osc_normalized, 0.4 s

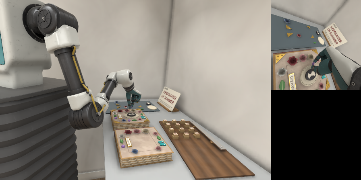R 409 -315 96, 0 0 -100, 98 -19 0, 3, tips 15 34 125, 16 59 126, 7 44 65, -10 42 58, -21 41 52. Base. Camera -389 -613 398, 92 32 -23, 34 -94 5

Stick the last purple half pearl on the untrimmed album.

[-0.002, 0.000, 0.001, 0.000, 0.000, 0.000, 1.00, 0.000, 0.000, 0.000, 0.000, 0.000, 0.000, 0.000, 0.000, 0.000, 0.000, 0.000, 0.000, 0.000, 0.000, 0.000, 0.033, 0.030, -0.357]
